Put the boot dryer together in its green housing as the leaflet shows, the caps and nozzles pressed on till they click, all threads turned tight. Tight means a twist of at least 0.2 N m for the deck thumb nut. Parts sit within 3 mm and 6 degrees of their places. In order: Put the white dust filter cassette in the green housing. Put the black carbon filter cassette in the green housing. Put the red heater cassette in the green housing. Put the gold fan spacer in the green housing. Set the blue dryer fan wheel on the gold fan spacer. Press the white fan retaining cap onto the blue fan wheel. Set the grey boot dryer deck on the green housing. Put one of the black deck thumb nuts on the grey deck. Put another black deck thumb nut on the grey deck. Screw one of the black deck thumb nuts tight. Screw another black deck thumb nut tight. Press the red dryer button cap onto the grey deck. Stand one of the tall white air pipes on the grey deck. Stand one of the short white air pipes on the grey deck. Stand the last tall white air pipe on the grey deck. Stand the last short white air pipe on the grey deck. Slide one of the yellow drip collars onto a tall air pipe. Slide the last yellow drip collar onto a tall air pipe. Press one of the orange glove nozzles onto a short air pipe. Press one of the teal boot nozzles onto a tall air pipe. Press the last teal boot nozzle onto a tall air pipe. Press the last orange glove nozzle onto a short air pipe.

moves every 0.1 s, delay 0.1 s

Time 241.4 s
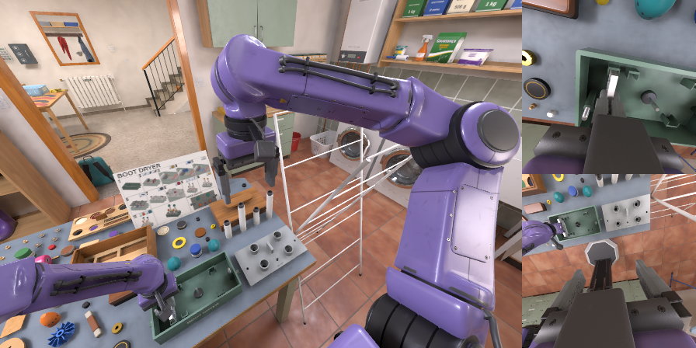C536 R494566322500600500586500550094e575532312 L425677306500600500586500551009e409554259

hold
hold
L500500500499500500510
L500497500499500500509
L500486500e494493493
L500473500
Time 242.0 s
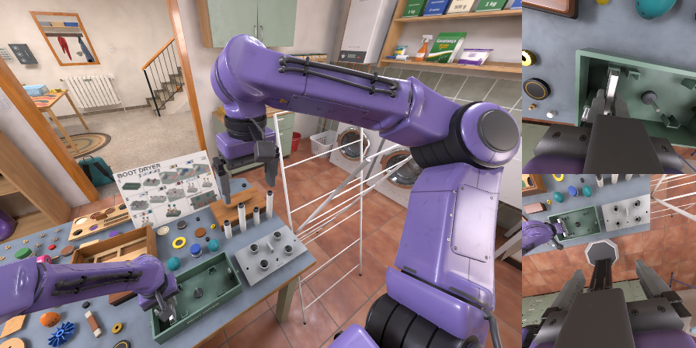C536 R494566322500600500586500550094e575532312 L425677306500600500586500551018e409555260

L500457499
L498445498
L489442491
L478447484e482468460
L464466473e475478458
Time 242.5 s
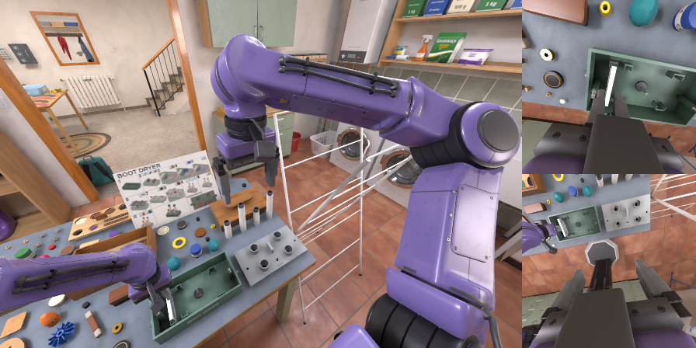C536 R494566322500600500586500550094e575532312 L424660306500600500586500551018e406544252

L454486466500500499514e470489459
L447502461e469498461
L445510460e470503463
L445513459e472506463
L446514459e474508463
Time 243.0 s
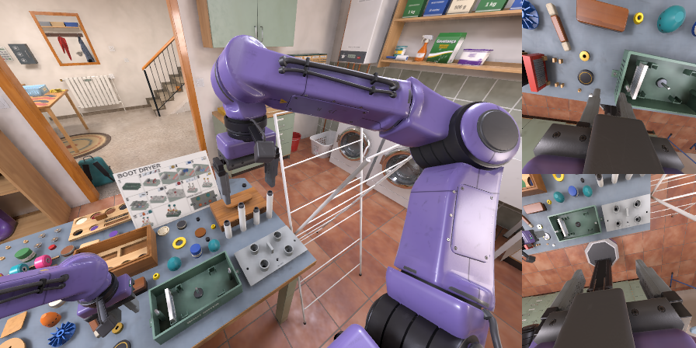C536 R494567322500600500586500550094e575532312 L406653293501600501586499551032e395538235

L446514459e476510462
L446513460e477512461
L445513459e479514460
L445513460e481515460
L445514460e483517461
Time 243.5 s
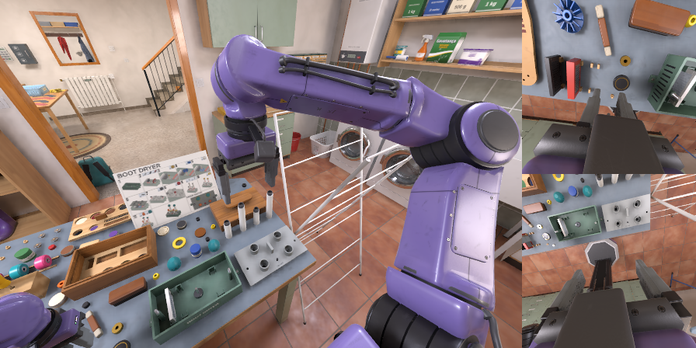C536 R494566322500600500586500550094e575532312 L383659276501600501586499551032e384543218

L446514460e485519463
L450516463499499501500e487520468
L456519467
L469520476
L480519485
